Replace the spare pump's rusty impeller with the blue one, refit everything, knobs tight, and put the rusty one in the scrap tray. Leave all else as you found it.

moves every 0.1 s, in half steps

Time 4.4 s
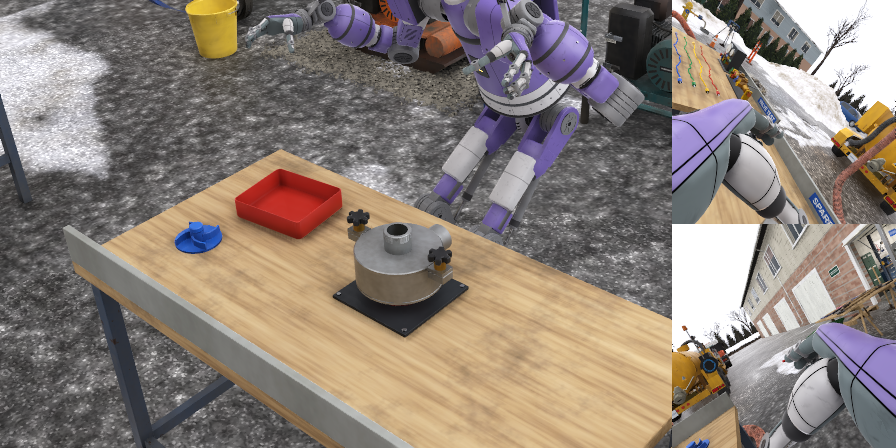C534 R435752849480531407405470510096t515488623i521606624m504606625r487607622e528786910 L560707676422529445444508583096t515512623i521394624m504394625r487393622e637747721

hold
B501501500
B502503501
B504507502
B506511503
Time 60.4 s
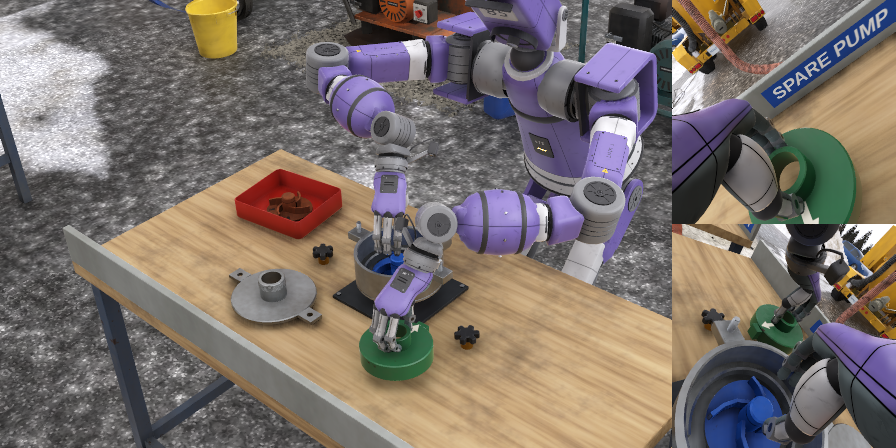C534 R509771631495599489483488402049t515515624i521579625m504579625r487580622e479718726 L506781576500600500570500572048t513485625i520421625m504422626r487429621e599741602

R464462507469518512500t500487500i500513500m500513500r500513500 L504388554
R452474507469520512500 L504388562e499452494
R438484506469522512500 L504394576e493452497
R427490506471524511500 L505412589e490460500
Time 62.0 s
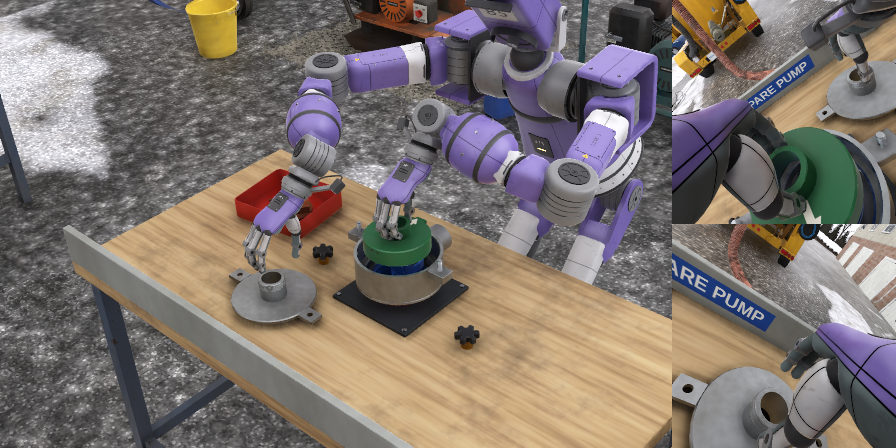C534 R449780633494600493422491438071t515504624i521590625m504590626r487591622e478726728 L511762632500600500570500572048t515485625i521421626m504422626r487429621e587732605

R470514498517512485500
R478508498512508490500
hold
hold
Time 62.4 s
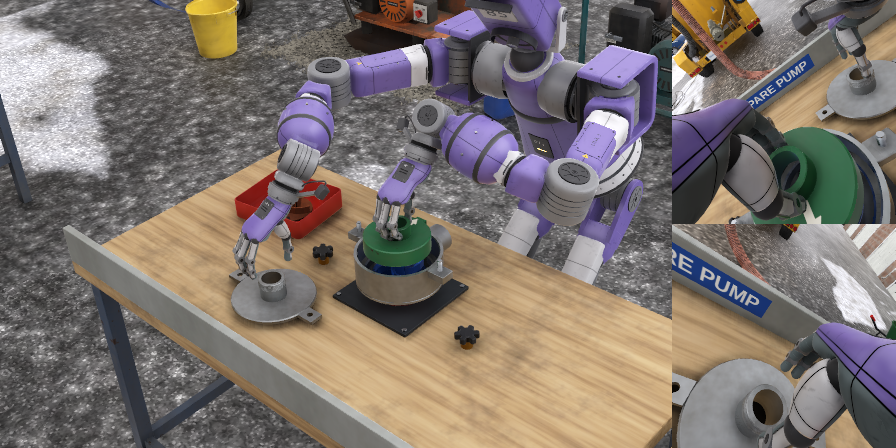C534 R445782633500600500419500442071t515504624i521590625m504590626r487591622e479726721 L511762632500600500570500572048t515485625i521421626m504422626r487429621e587732605

R500498502500500500500
hold
hold
R502500500
hold
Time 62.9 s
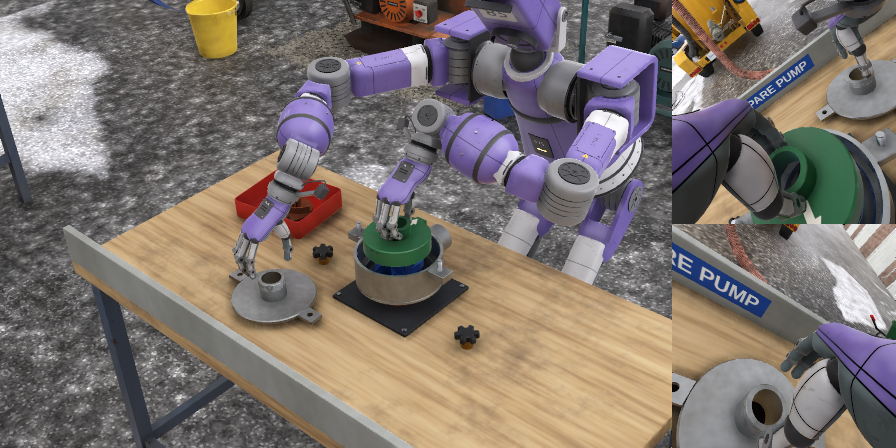C534 R445782633500600500419500442071t515504624i521590625m504590626r487591622e479726722 L511762632500600500570500572048t515485625i521421626m504422626r487429621e587732605

R502508500 L502496500
R502524500 L504502503500502500500
R502538498500498500500t500506500i500495500m500495500r500496500 L504512503
R502546498 L502524502
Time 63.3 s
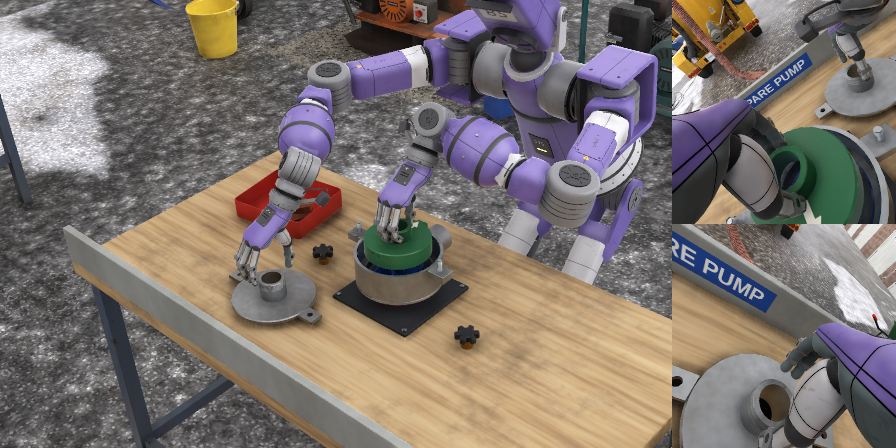C534 R445786633500600500419500441070t515505624i521589625m504589626r487590622e479728721 L511764632500600500570500571048t515485625i521421626m504422626r487429621e588733605

R500544500i500495500m500495500r500496500 L502530500
R500538502t500505500i500495500m500495500r500495500 L502526500
R502524500t500505500i500495500m500495500 L500518500
R502510500i500495500m500495500r500495500 L500518502
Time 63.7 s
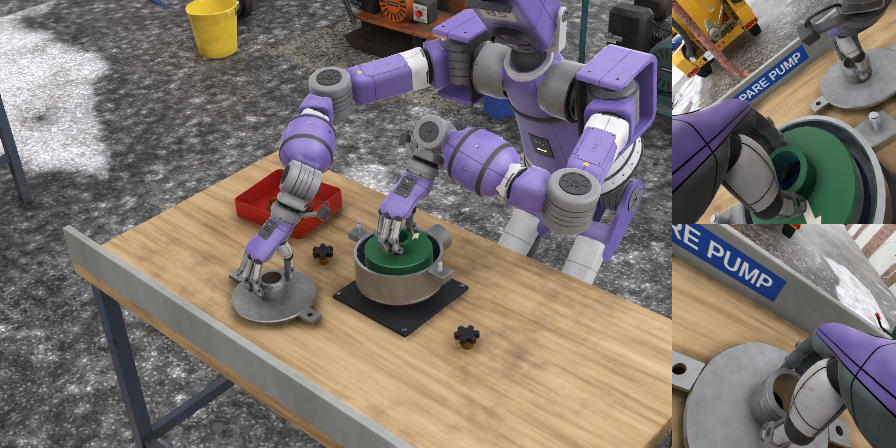C534 R445794633500600500419500441054t515512624i521581625m504582626r487583622e480731720 L511772632500600500571500571048t515485625i521421626m504422626r487429621e589737605

Rt500504500i500495500m500494500r500495500 L500520500e506508499
Rt500504500i500499500m500494500r500495500 L502522500e506508499
Rt500505500i500497500m500498500r500494500 L502522500e506510499
Rt501518498i499490499m500496499 L502524502e504514501
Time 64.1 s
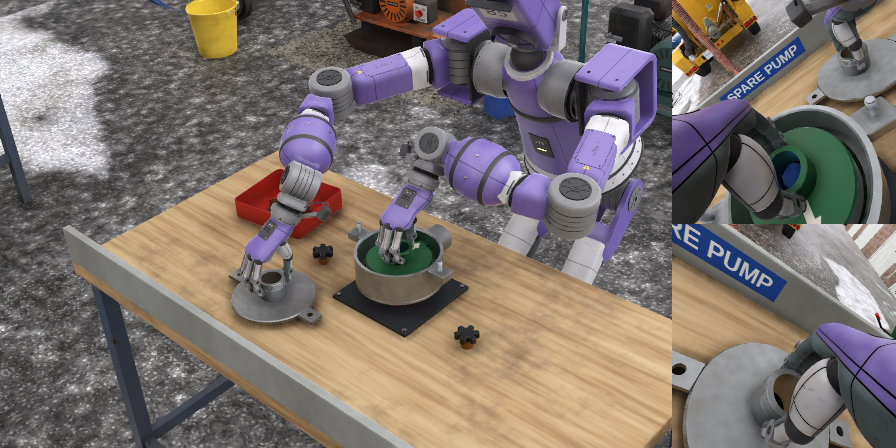C534 R445794633500600500419500441051t515514624i521580625m504580626r487577622e480731720 L511778632500600500571500571048t515485625i521421626m504422626r487429621e590740605

Rt502530493i499483497m501492497 L500514502e502508500
Rt503532492i499482497m501490497 L500504500e502504498
Rt503533491i499479496m501487497r500498500 Le502500498
Rr500497500
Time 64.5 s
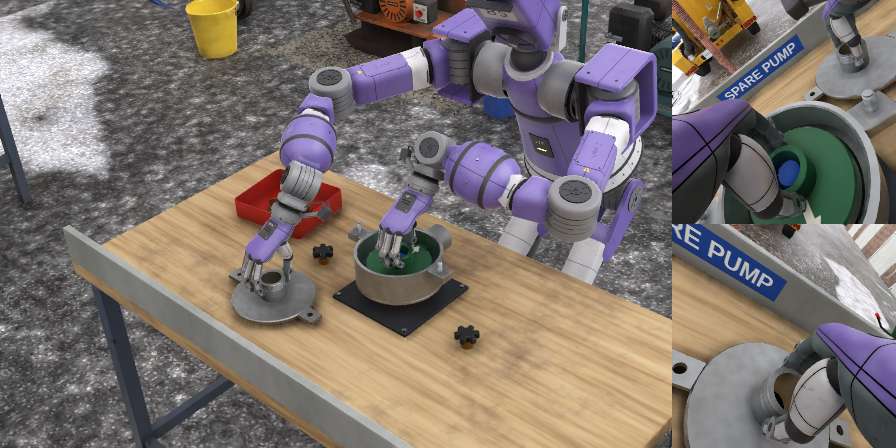C534 R445794633500600500419500441048t515516624i521579625m504580625r487575622e480731720 L511779632500600500571500571048t515484625i521421626m504422626r487429621e590742606

hold
hold
hold
R498498500
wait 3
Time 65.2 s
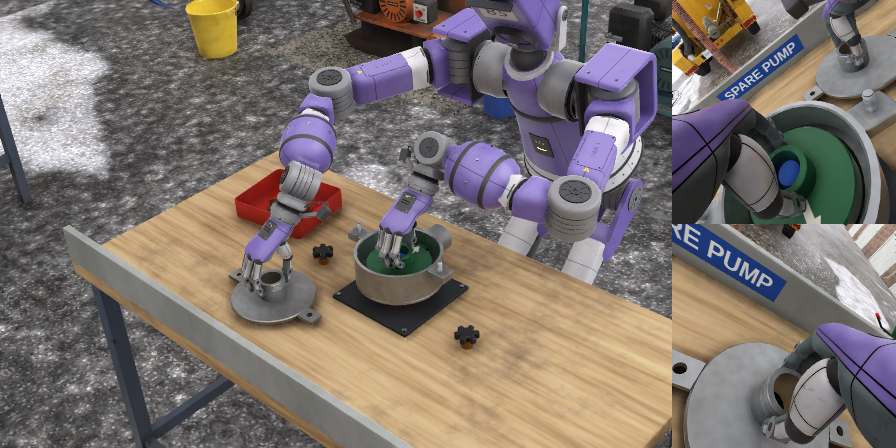C534 R445794633500600500419500441048t515516624i521579625m504579626r487572622e480731720 L511779632500600500570500571048t515484625i521421626m504422626r487429621e590742606

L502500502t501475494i499516497m500510497
L502498502t500491499i500506499m500503499
Lt500501500i500499500m500499500r500499500
R502494500 L500498500i500499500r500498500
R504476501 L500498500t500502500i500499500m500499500r500497500
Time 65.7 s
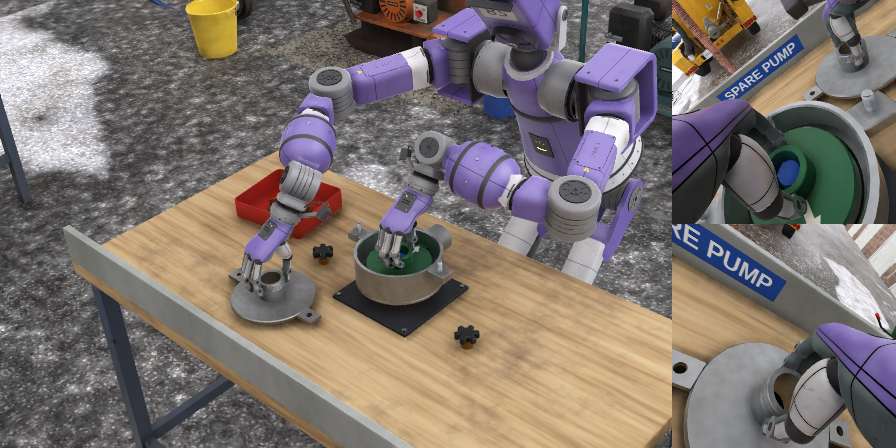C534 R445794633500600500419500441048t515516624i521579625m504579626r487572622e480731720 L511779632500600500570500571052t515487625i521419626m504420626r487428621e590742606

R508452500 L500494500t500502500i500498500m500498500r500497500
R525422497498500502500 L502474500t500506500i500495500m500495500r500493500
R543404498 L504454501500500502500t500509499i500492500m500493499r500488500
R557396501 L504448499497502507500t500506500i500495500m500495500e506472491
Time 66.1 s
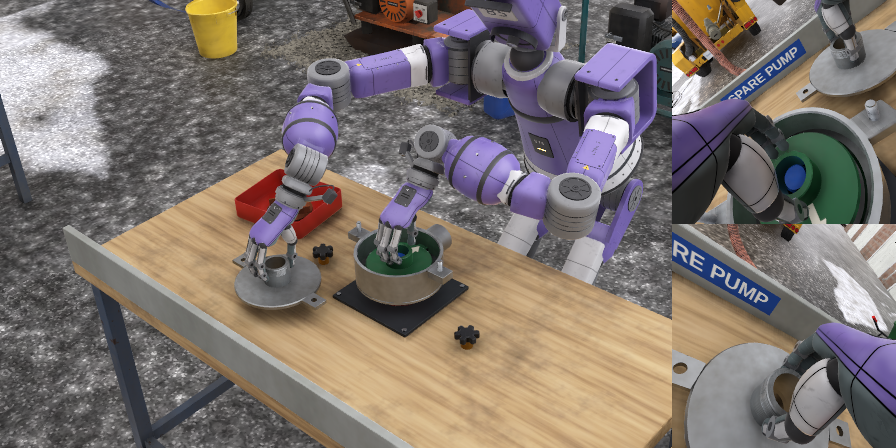C534 R450782632500600500419499441048t515516624i521579626m504579626r487572622e479725722 L511774632500600500571500571062t515492625i521414626m504415626r487420621e589740605

R561398502 L509456494493502515500t500497500i500503500m500502499r500497500
R567400499 L520458481489502524500t500493500i499503500m500503499
R571406500 L530462469486502530500t501483499i499508500m500506499
R588424499 L542468453481504533500t500498500i500502500m500502500
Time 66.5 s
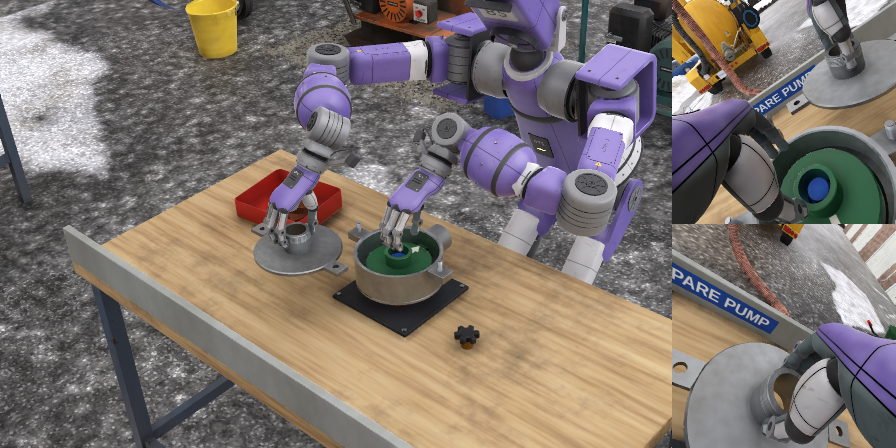C534 R463763632500600499419499441048t515516624i521579626m504579626r487572622e479716723 L514766628484599493570516569055t515487624i521416626m504417625r487417621e597737602

R600448499e509466485 L550476441479504533500t500493499i500505499m500503500
R610474499e510474478 L559480428479504524500t499506500i500499499m500499500
R615486498500502500500e514476468 L565484419480504517500t500504500i500499500
R612496499 L563500417485504505500
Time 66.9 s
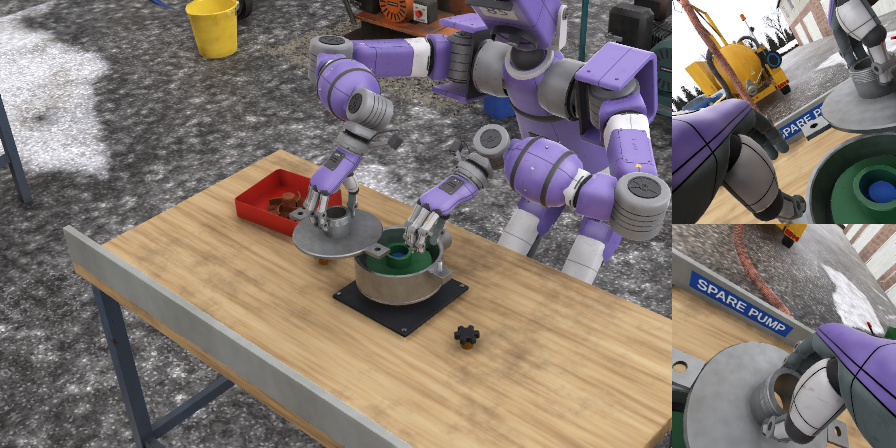C534 R484756632499600499419499442048t515516624i521579626m504579626r487572622e481711719 L524761613466592480568538563053t515486624i521418625m504418625r487417621e620737597

R614498500 L562522414491504494500e605488504
R606494498 L551546424499504484500
R592496500502500498500 L541566437509504475500
R567506501 L531572447516504471500
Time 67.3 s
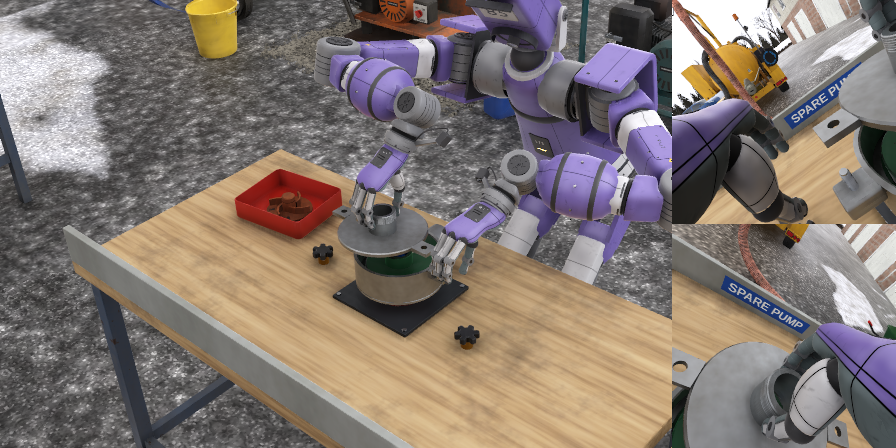C534 R506756631499600499419499442048t515516624i521579626m504579626r487572622e485708710 L535769597475595480573532560055t515488624i521418625m504418625r487417621e637736598

R538516501 L523564456520502471500
R516514501 L517554465522502472500
L514544472521502476500
L512532478518502481500
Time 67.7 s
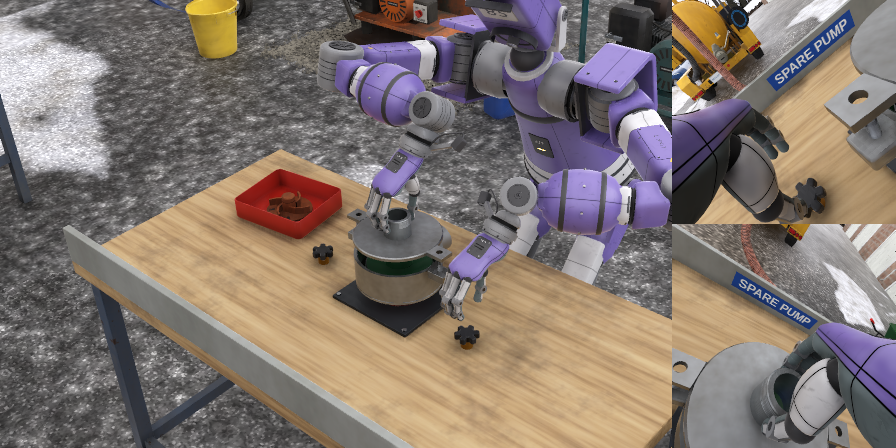C534 R511759631500600500418500442048t515516624i521579626m504579626r487572622e487709707 L540781590494600494578509562055t515488624i521418625m504418625r487417621e637736598

L509522485512502488500
L505510493
Rt501532491 L502504498502500498500
hold
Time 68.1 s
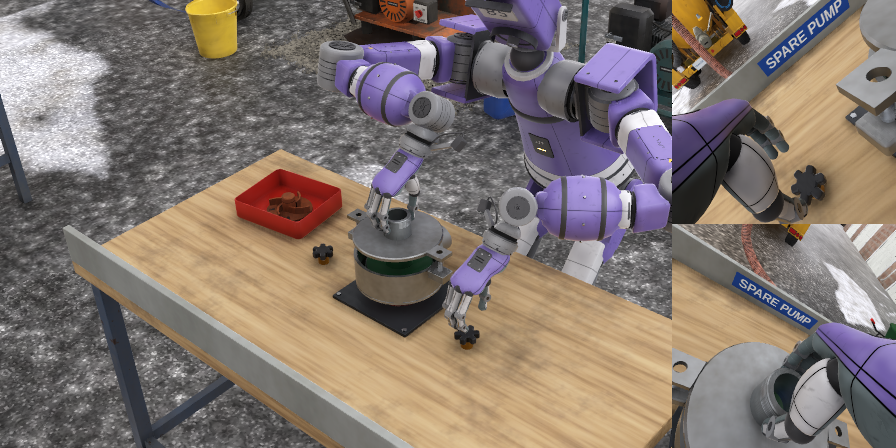C534 R511759631500600500419500442048t515516624i521579626m504579626r487572622e487709707 L541784588499600500579501561055t515488624i521418625m504418625r487417621e637736598

hold
R500498500500498500500
R500504498
R500508500500498500500
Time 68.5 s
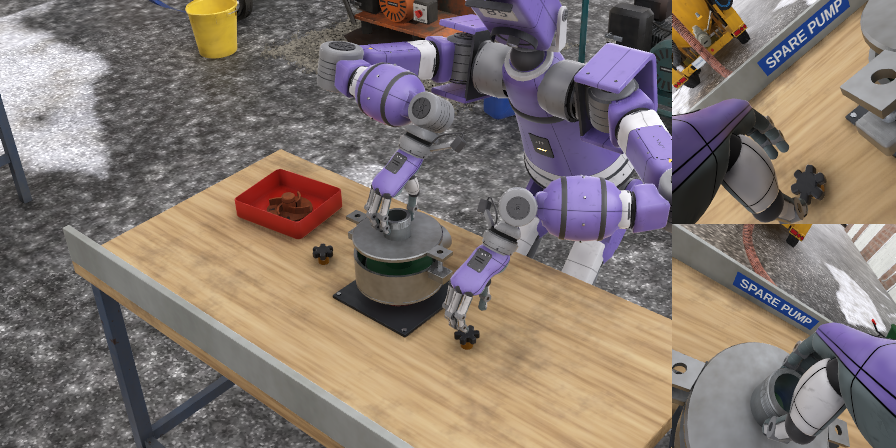C534 R511760631500600500419500441048t514516624i521579626m504580626r487572622e486710707 L541784588499600500579500561055t515488624i521418625m504418625r487417621e637736598

R502510500
R500512500
R500514500
R500516500 L500500500
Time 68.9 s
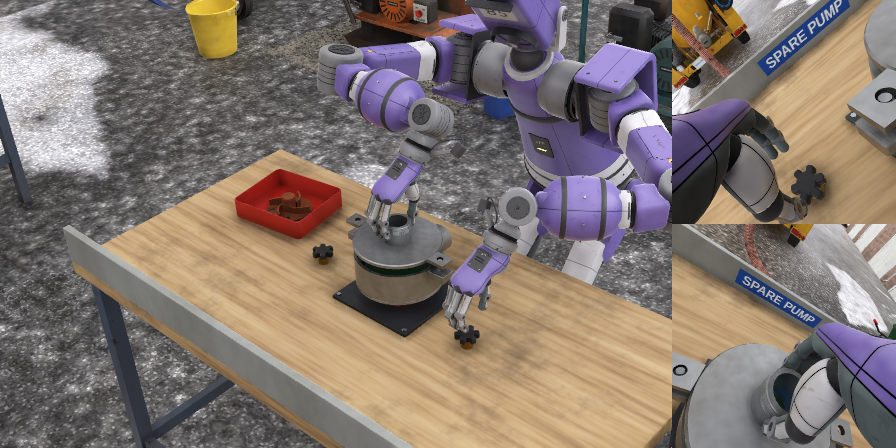C534 R511763631500600500419500441048t514516624i521579626m504580626r487572622e486712707 L541784588499600500579500561055t515488624i521418625m504418625r487417621e637736598

R500516500
R500520500
R500520500
R502512500
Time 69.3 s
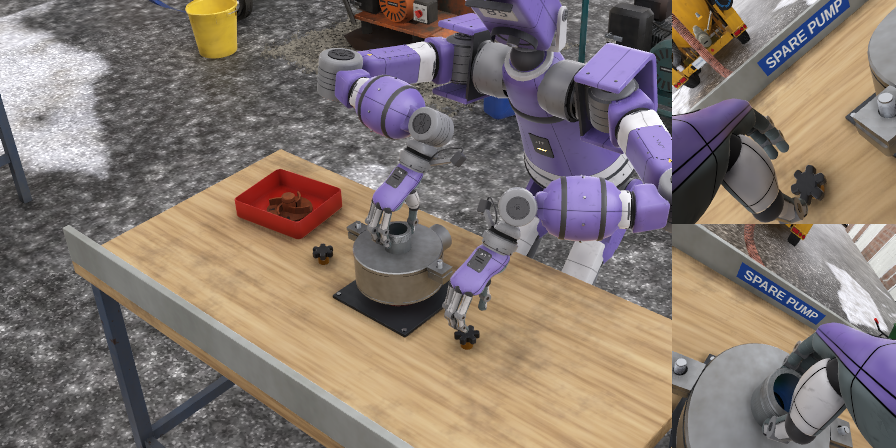C534 R511768631500600500419500441048t515516624i521579626m504579626r487572622e486714707 L541784588499600500579500561055t515488624i521418625m504418625r487417621e637736598

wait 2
R500502500t501517497i500489498m500493498
R500500500t500499500i500499500m500499500
Ri500501500m500501500r500501500
Rt500499500i500502500m500502500r500502500
Rt500499500i500502500m500502500r500503500
R500494500t500498500i500503500m500503500r500504500
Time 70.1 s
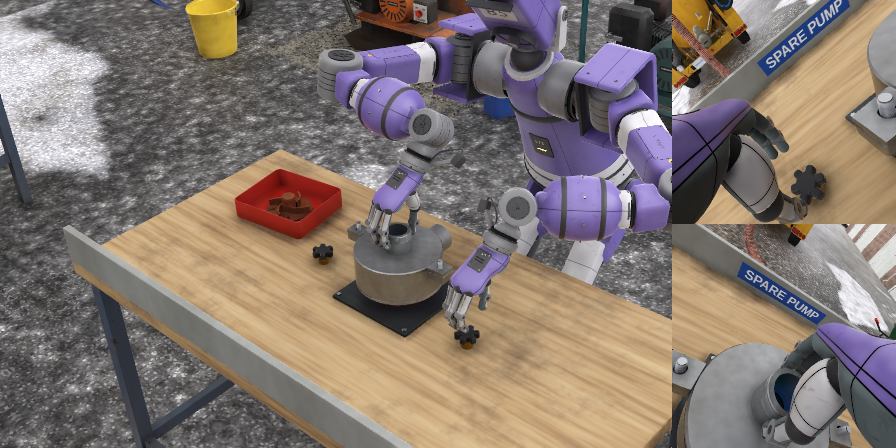C534 R511768631500600500419500441053t514514624i522582625m503582626r487574622e486714707 L541784588499600500579500561055t515488624i521418625m504418625r487417621e637736598

R500470500t500491500i500507500m501507500r500512500
R500446502498500502500t500491500i500508500m501508500r500513500
R497438506493498503500i500505500m501504500r500511500
R487450514487496506500t501504500i499497500m500496499r500499499
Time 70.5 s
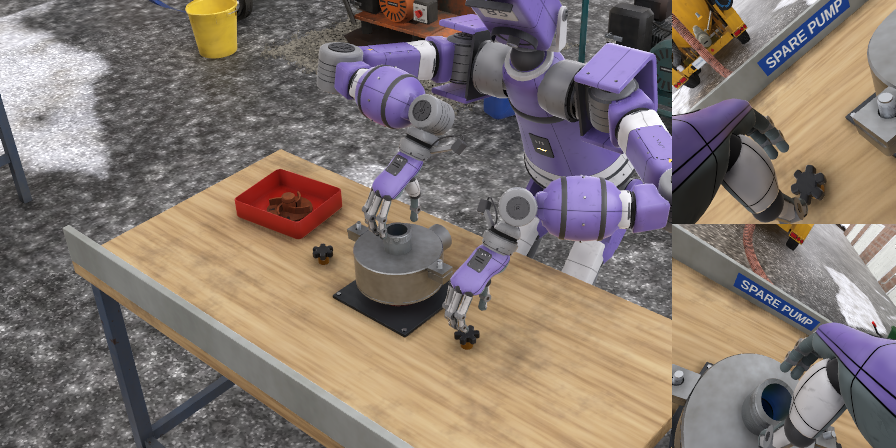C534 R511759631499600498420498440069t514505624i522589626m504589626r487587622e486710708 L541784588499600500579500561055t515488624i521418625m504418625r487417621e637736598

R466470530480492510500m500495499
R444486548475490515500m500495500
R431506562476488518500t500501500i500501500m500499500
R426520565480488517500t500506500i500497500m500498500e468530624
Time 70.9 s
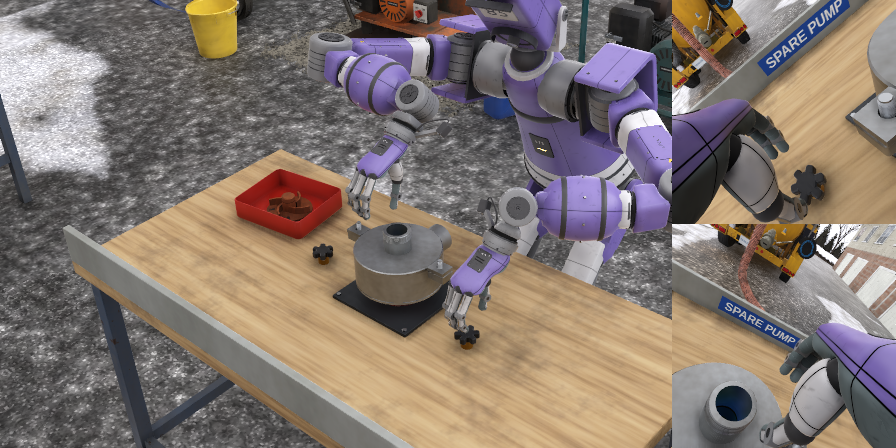C534 R501756640490598482425480437059t515510625i521585626m504584625r487583621e480712726 L541784588499600500579500561055t515488624i521418625m504418625r487417621e637736598

R422528564489488514500t500501500i500498500e481530621
R423534562498488510500t500503500m500498500e492526613
R428548557507488505500t500498500i500499500m500499500
R433562550512488502500
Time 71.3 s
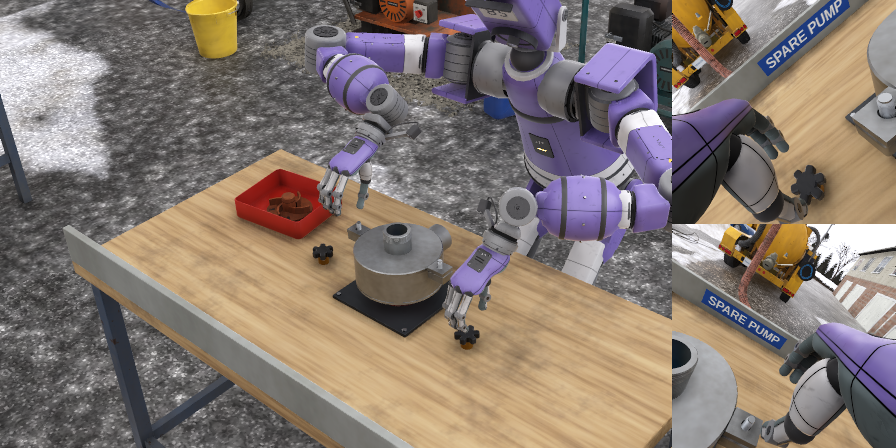C534 R485763652484596477433473431054t515513625i521583626m504582625r487583621e477717749 L541784588499600500579500561055t515488624i521418625m504418625r487417621e637736598

R439574543519486496500
R446576536524488490500
R453568530523490484500
R461556523521492484500
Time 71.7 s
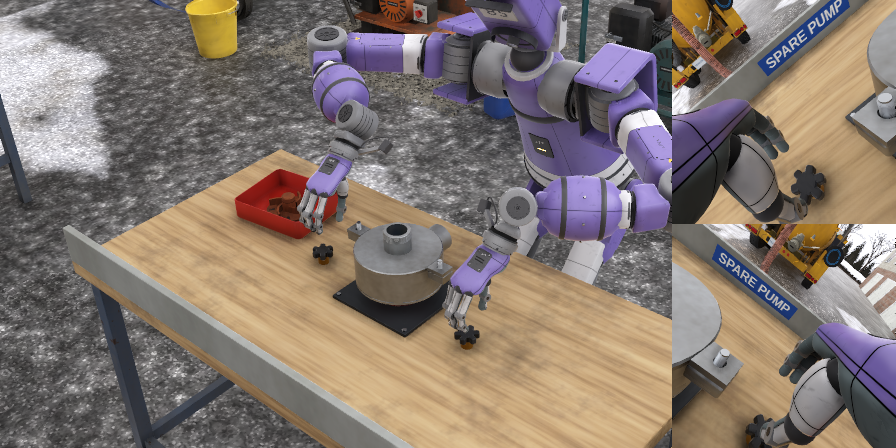C534 R474778661491599491438488423056t515512625i521583626m504582625r487583621e478722758 L541784588499600500579500561055t515488624i521418625m504418625r487417621e637736598

R470540519517492485500
R481526513510494490500
R491514506505498495500
hold
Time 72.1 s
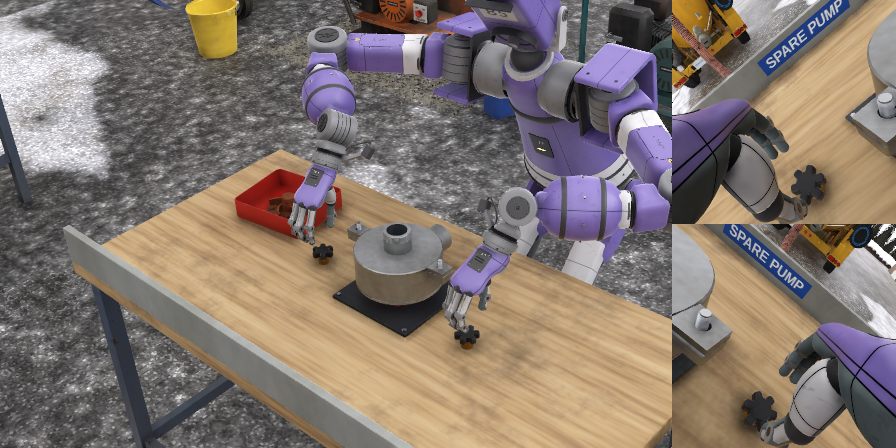C534 R470784664500600499441499419056t515512625i521583626m504582625r487583621e478723759 L541784588499600500579500561055t515488624i521418625m504418625r487417621e637736598

R500500500
hold
R500502500 L500502500
R500516500500498500500 L498516500500504500500
R498532500t500502500i500498500m500497500r500497500 L498532498500506498500t500497500i500503500m500502500r500503500e500502500
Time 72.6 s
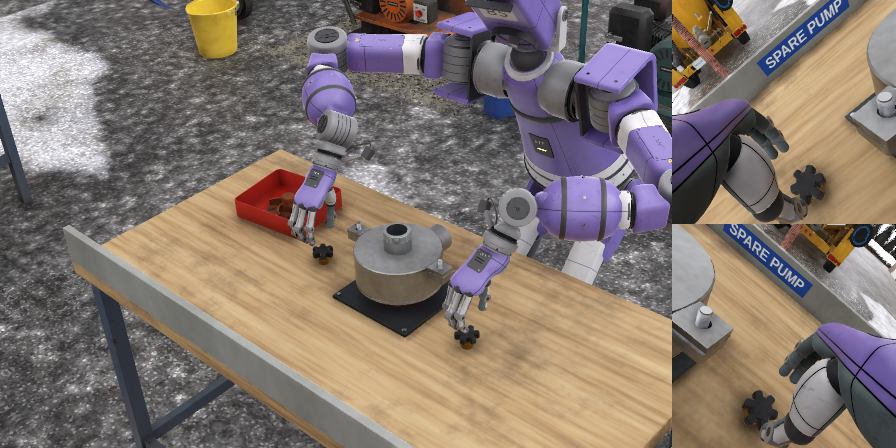C534 R470785664500600500441499419056t515512625i521583626m504582625r487583621e478723759 L541785588499600500580500561055t515488624i521418625m504418625r487417621e637736598

R498544502t500504500i500495500m500495500r500495500 L498544498500506498500t500495500i500505500m500505500r500505500
R498546502500498500500t500505500m500495500e499510496 L498544498t500495500i500505500r500505500
R500544502t500504500i500495500m500495500r500495500 L500544500500502500500t500496500i500505500m500505500r500505500
R500532500t500504500i500495500m500495500r500495500 L500534500t500496500i500505500m500504500r500505500
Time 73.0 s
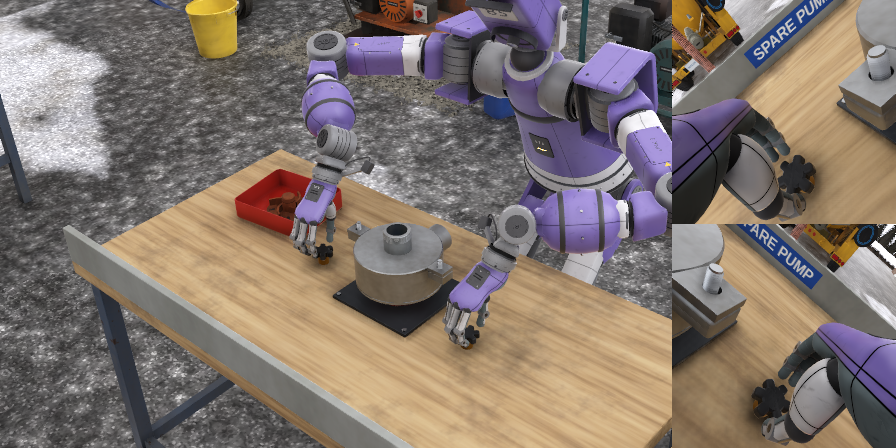C534 R470794664500600500442500419046t515516625i521578626m504576625r487578621e478726757 L541794588500600500581500558045t515483624i521423625m504423625r487422621e636739598

R500520500t500504500i500494500m500495500 L500520502t500496500i500505500m500504500r500505500
Rt500504500i500494500m500495500r500496500 Li500505500m500504500r500505500
Rt500504500i500494500m500495500r500496500 Lt500496500i500505500m500504500r500505500
Rt499500500i500494500m500501500r500496500 Li500505500m500504500r500505500
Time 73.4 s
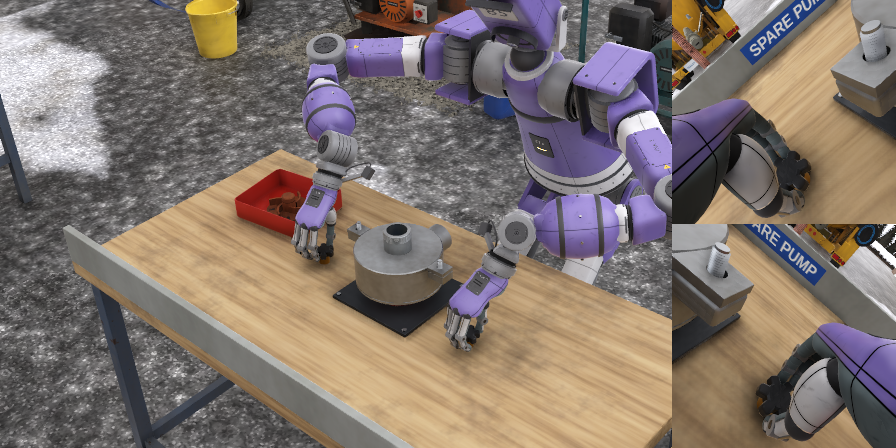C534 R470797664500600500442500419037t515519625i521571626m504571625r487573621e478727757 L541797588500600500581500558037t515480624i521429626m504427625r488429621e636740598

Ri500494500m500501500r500496500 Lt500501500i500506500m500499500r500504500
Ri500493500r500496500 Lt500497499i500502499m500501500r500504500
Rt500504499i500497499m500499499r500494500 Lt500489498i500504498m500502499
Rt501511498i500496498m500497499r500495500 Lt501481496i500507498m500504499
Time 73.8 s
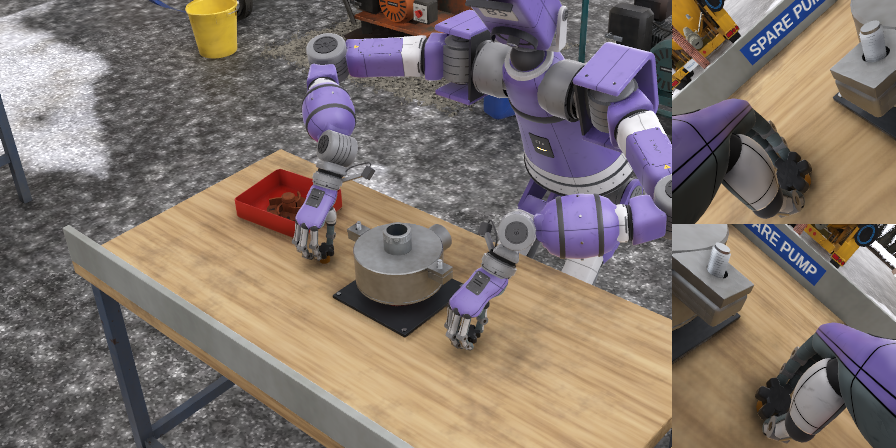C534 R470797664500600500442500419037t514517625i521566626m504572625r487567621e478727757 L541797588500600500581500558035t515480624i521431625m504428625r488434621e636740598

Rt502519497i500493498m500496499 Lt501482496i500509498m500505499
Rt502517497i500491498 Li500510498m500506499r500501500
R500496500t501512498i500492498 L500496500i499511497
R502478498500496500500t501512498i499490497m500495499r500498500 L500482500500496500500t502485497m501507498
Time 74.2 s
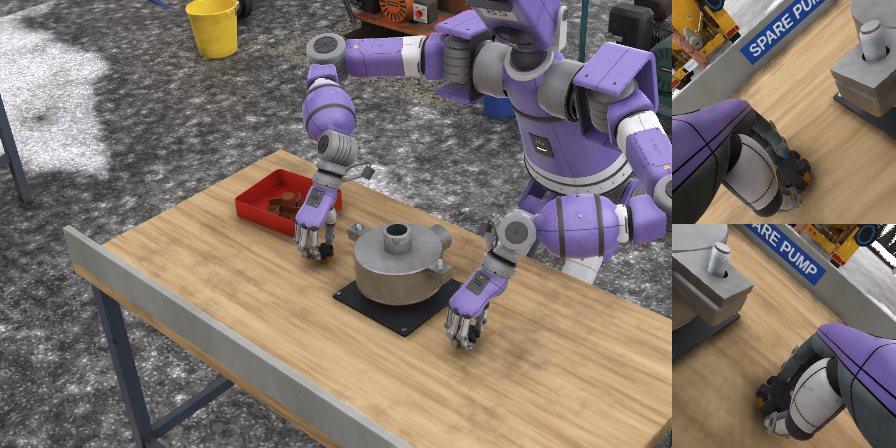C534 R470797665500600500442500419033t515522624i521568626m504571625r487564621e478727757 L541797588500600500581500558032t515477624i521431625m504428625r488435621e636740598

R505454497500492500500m500494499 L500464502500488500500
R512428492500486500500 L497448507500478500500
R519414487500480500500t501514497i500490498 L493442513500468500500
R524400482500474500500t501516497 L491438517500462500500
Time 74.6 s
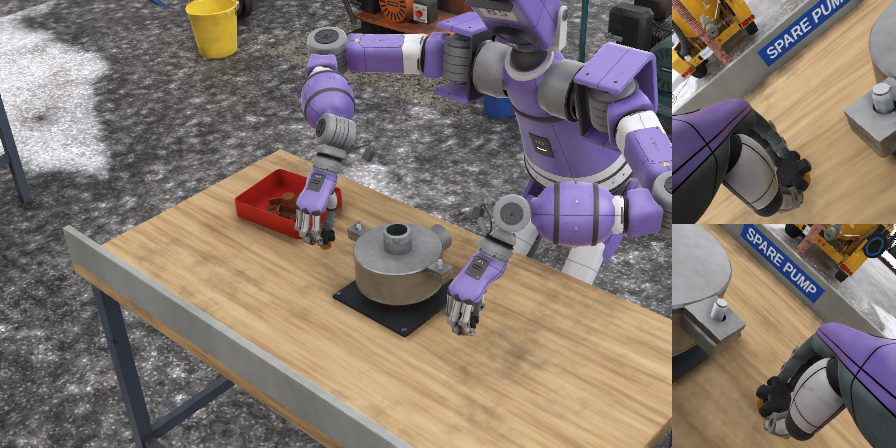C534 R472784663499600500450499414033t515521625i521567625m504570625r487562621e478722759 L540788589500600500572500569032t515477624i521432625m504428625r488435621e634738598

R528396481500472498500t502518496i500489497m500494498e503456496 L492438519500460500500e477492493
R535398476500470498500i499488497e503456486 L492438521500460500500e454476493
R543408470500472500500t502519496i499487497m501493498r500499500e501460474 L492438521498458498500
R554440462500474500500e499470465 L490438520498458498500
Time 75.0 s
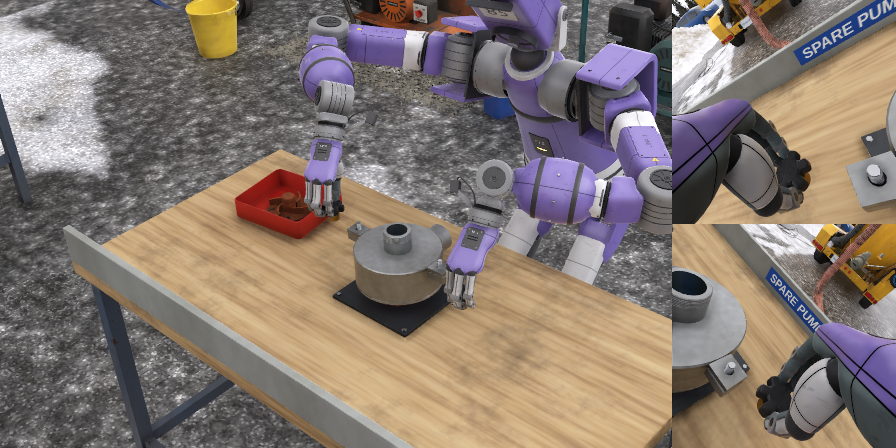C534 R479764658500600500468500405032t515521624i521566626m504570625r487562621e479714756 L539775593500600500550500587032t515477624i521432625m504428625r488435621e625733596

R563466457500476500500 L490436522500460500500
R556492462500482500500 L489442524500460500500e438470502
R540498471500488500500 L488446530500460498500e434452505
R521502486 L481460543500460498500e431444509
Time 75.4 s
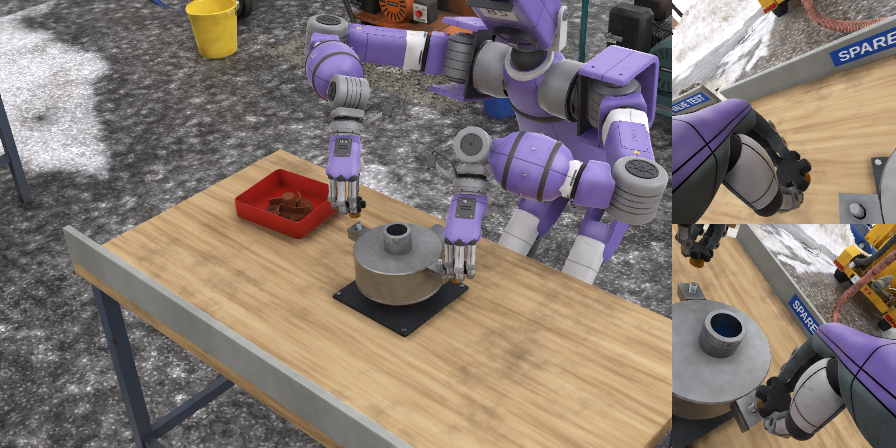C534 R490760650499600500481500402032t515521625i521566626m504570625r487561621e478710748 L537763598500600500523500597032t516477624i521432625m504428625r488435621e612727597

L478472553500460500500e426444516
L478490553500462500500e431454519
L480496549500466500500e437458522
R500500500500498500500 L484502540500472498500e447468520
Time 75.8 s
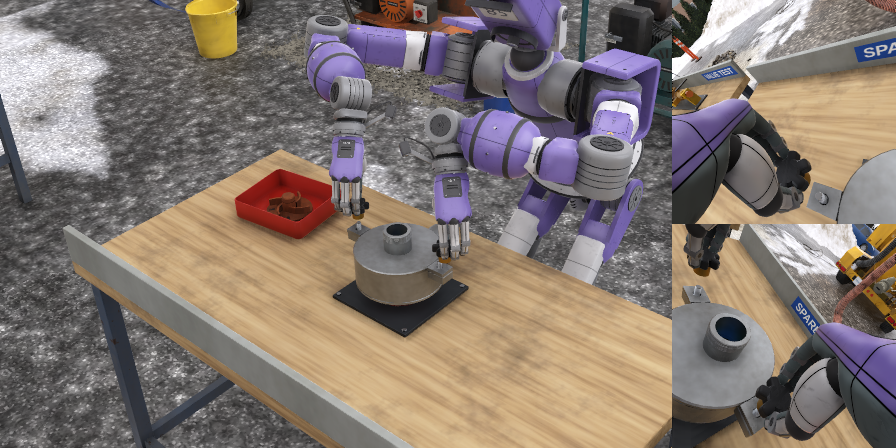C534 R490760650500600500482500402032t515521625i521566626m504570625r487561621e478710747 L532760609500600500496500600032t516477624i521432625m504428625r488435621e598717601

L488500528500480500500e464476515
L493502515e484486511
hold
hold
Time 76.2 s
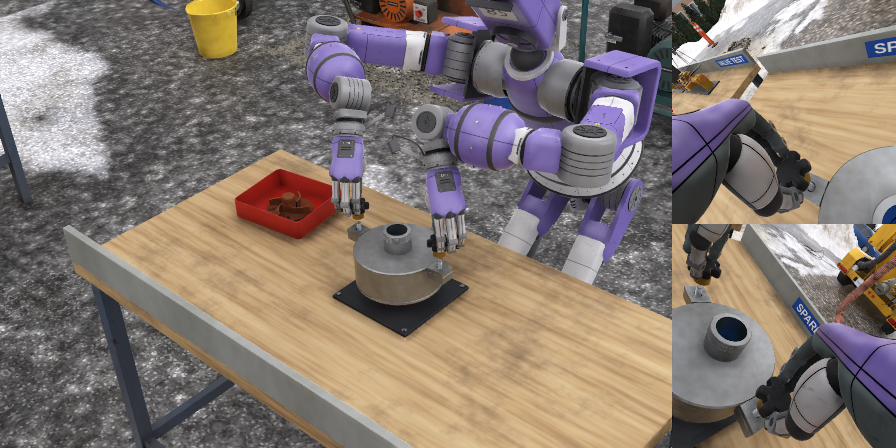C534 R491760650500600500483500402032t515521625i521566626m504570625r487561621e478711747 L531760613500600500487500599032t516477624i521432625m504428625r488435621e594713603

hold
R500510502 L500510498
R500520502 L502520498e500502500
R500524502 L502524498e502494500
